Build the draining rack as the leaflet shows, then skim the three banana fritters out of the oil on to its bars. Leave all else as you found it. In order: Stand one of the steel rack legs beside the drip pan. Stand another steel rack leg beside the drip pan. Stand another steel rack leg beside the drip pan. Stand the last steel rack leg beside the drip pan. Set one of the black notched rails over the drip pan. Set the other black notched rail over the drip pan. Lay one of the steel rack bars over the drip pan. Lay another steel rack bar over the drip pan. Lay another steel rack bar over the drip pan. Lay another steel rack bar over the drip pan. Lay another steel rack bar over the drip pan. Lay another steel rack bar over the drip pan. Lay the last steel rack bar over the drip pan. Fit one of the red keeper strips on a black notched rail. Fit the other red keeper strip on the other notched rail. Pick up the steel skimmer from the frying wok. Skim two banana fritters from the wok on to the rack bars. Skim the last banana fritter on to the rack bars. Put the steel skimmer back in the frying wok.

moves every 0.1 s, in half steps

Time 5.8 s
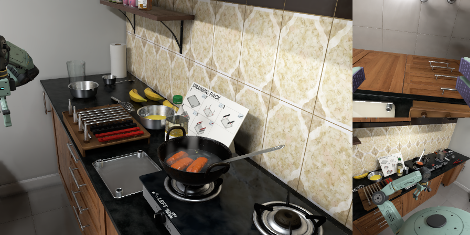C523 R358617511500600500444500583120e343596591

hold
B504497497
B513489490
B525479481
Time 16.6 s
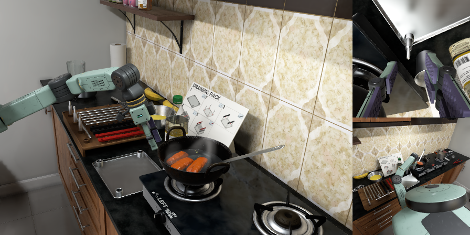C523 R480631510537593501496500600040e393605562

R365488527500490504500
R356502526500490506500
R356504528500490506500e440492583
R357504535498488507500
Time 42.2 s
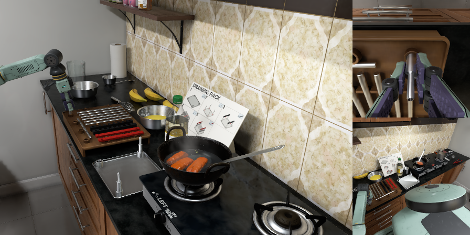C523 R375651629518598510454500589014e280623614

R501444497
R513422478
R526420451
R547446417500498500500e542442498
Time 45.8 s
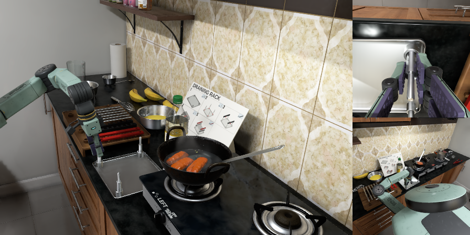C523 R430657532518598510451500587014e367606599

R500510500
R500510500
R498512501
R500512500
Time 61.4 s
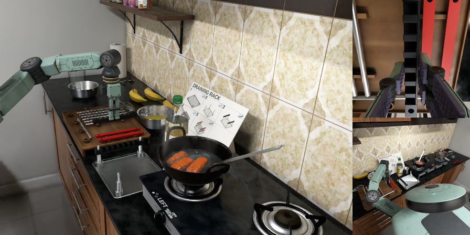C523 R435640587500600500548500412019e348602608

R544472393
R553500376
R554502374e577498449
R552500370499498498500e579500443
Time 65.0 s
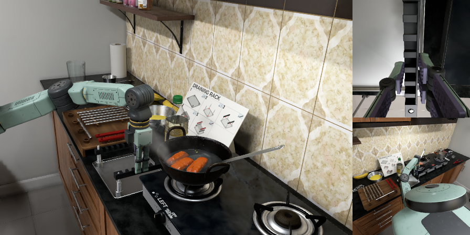C523 R473649496500600500549500413019e399606544

R500512500
R500510500
R500510500
R500510500
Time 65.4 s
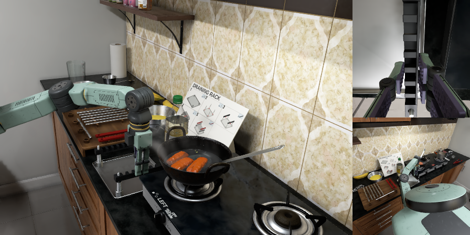C523 R473651496499600500549500413019e399607545

R500510500
hold
hold
hold
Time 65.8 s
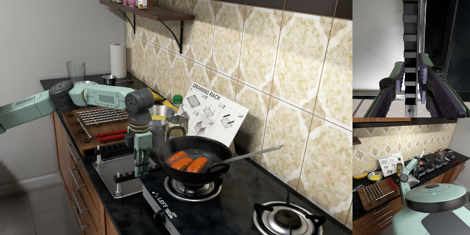C523 R473652496500600500549500413019e399607546

R500500500500500500510
hold
hold
hold
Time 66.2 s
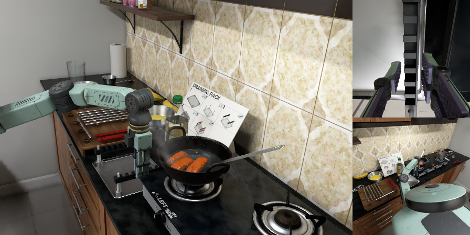C523 R473652496500600500549500413029e399607546

R500486500
R500460500500498500500
R487444516500486500495
R463448549500470500500
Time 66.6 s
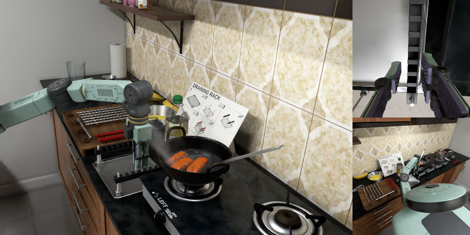C523 R471644498500600500555501416026e398604545

R443466585500460500500
R428484606500458500500
R423498610501458502500e437488630
R420500613499458503500e433502625
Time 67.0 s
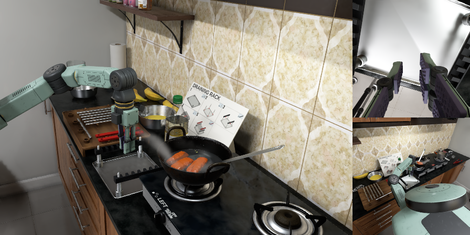C523 R456641519501600501577500436024e387598569

R422502612499458503500e426500613
R420500613499458503500e419504607
R420500613501458502500e418516599
R422500612501458502500e412516588
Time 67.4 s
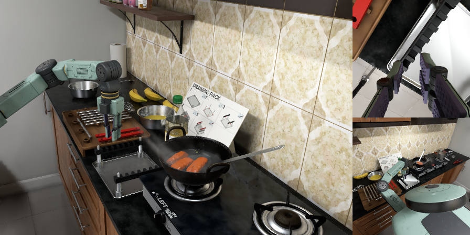C523 R440641542501600500592499461024e371599591

R420502615499456503500
R419500611499458503500
R419500611501458502500
R420500613501458502500
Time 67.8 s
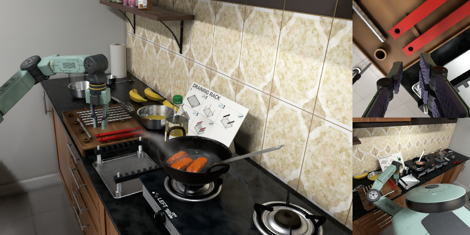C523 R424641564501600500599499490024e349600606

R420500613499458503500
R420500613499458503500e392510536
R421502610501458502500e394510526
R422502612501458502500e398510519
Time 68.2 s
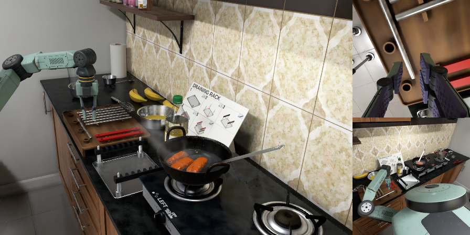C523 R408641587501600500598499519024e327601613

R423510610501458502500e401512511
R428518601501460502500
R443526580501468502500
R459526559501476502500
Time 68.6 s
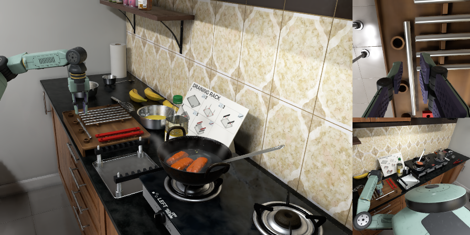C523 R395644604500600500591500542024e308604615

R475520535501486502500
hold
R497502503500498500500
hold
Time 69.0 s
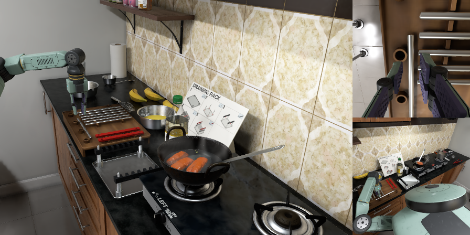C523 R392647609500600499588501548024e304605615

R500500500
R508502486500500500494
R518508465
R534518437
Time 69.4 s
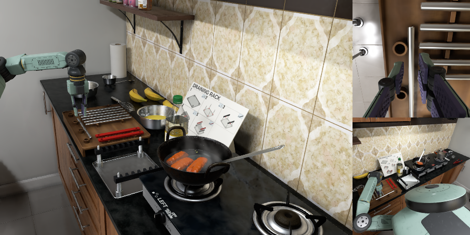C523 R395648604500600499588500548019e306605615

R549524410e556492502
R554528397502498499500e571494500
R552532398e574494497
R540536422
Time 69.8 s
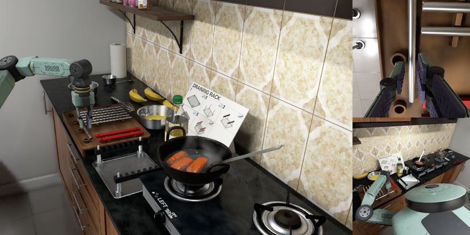C523 R404653587500600501587500548018e319603615

R523540454
R511532483497500499488
R503518497
hold
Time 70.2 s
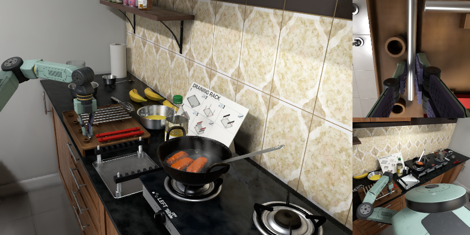C523 R407659581500600500587500548012e324604615

hold
hold
hold
hold
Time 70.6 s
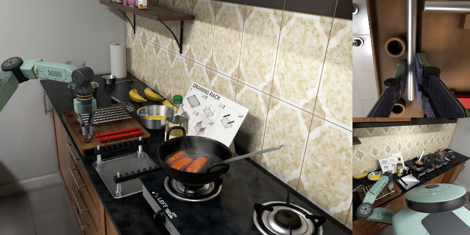C523 R407659581500600500588500548011e324604615

hold
R500472500
R500448500501504502500
R500444500500524504500
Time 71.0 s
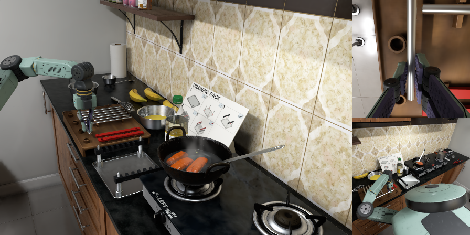C523 R407653581499600500589501546011e324602614

R499460498500546511500
R500472500499556513500
R500472500499560513500
R501474497501562513500
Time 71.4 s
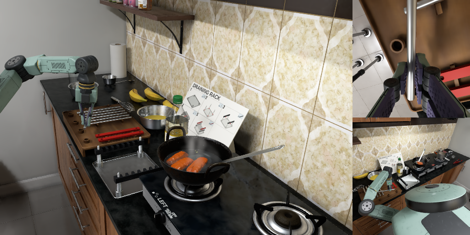C523 R407646581491600501599509508011e329602613

R507476495503564514500e545506493
R513480490503562514500
R519484488505560513500
R526488483506562510500
